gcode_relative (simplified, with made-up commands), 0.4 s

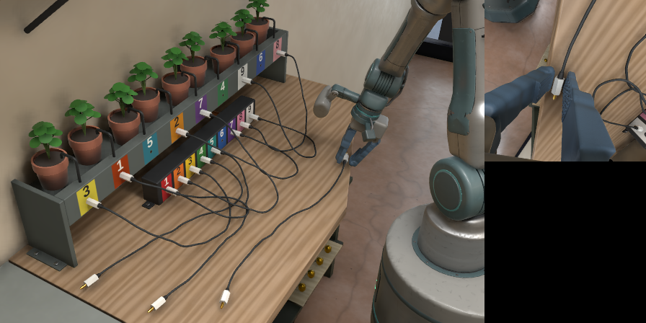R 358 -194 16, 28 8 -96, 93 23 29, 18. Base. Camera -8 1009 886, 39 -71 -58, -87 -49 1

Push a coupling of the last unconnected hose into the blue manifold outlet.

G91 G1 X1.3 Y0.5 Z-4.6 A0.0 B0.2 C0.0 S0.0
